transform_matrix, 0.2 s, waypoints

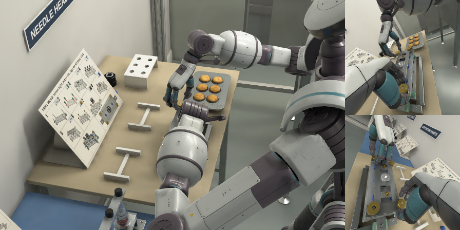R 578 -242 139, 3 -1 -100, 49 87 0, 37, tips 21 29 153, 34 87 155, 9 87 154. L 468 -36 137, -1 1 -100, -58 82 1, 37, tips 22 -29 153, 34 -86 154, 9 -87 154. Base. Camera 41 1201 1349, 28 -72 -64, -94 -35 -3
right matrix: -0.871 0.491 0.027 0.578 0.490 0.871 -0.012 -0.242 -0.030 0.003 -1.000 0.139; gripper: 0.037; thumb: 0.021 0.029 0.153; index: 0.034 0.087 0.155; middle: 0.009 0.087 0.154
left matrix: -0.815 -0.579 -0.010 0.468 -0.579 0.815 0.005 -0.036 0.005 0.010 -1.000 0.137; gripper: 0.037; thumb: 0.022 -0.029 0.153; index: 0.034 -0.086 0.154; middle: 0.009 -0.087 0.154
base: 0.000 0.000 0.000

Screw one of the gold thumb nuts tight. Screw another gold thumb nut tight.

right matrix: -0.973 0.231 0.022 0.579 0.232 0.973 0.000 -0.243 -0.021 0.005 -1.000 0.138; gripper: 0.032; thumb: 0.021 0.033 0.154; index: 0.034 0.083 0.155; middle: 0.009 0.084 0.155
left matrix: -0.624 -0.781 0.001 0.468 -0.781 0.624 0.005 -0.036 -0.005 0.003 -1.000 0.136; gripper: 0.032; thumb: 0.022 -0.034 0.154; index: 0.033 -0.084 0.155; middle: 0.009 -0.084 0.155
